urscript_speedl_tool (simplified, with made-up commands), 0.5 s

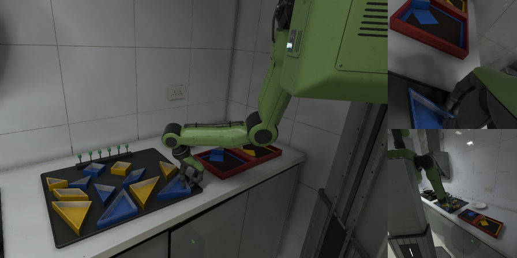R 6 524 775, -17 98 -6, 92 18 33, 12, tips 15 33 125, 23 60 125, 6 61 125, -10 40 66. Base. Camera 550, 2 36 93, 100 -6 0

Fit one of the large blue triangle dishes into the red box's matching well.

speedl(in_tool([0.000, 0.000, 0.000, 0.00, 0.00, 0.00]), a=5)
rq_move(251)
set_thumb([0.000, 0.009, -0.001])
set_index([0.000, -0.011, 0.000])
set_middle([0.000, -0.013, 0.000])
set_ring([0.000, 0.000, 0.000])
set_base([0.000, 0.000, 0.000])
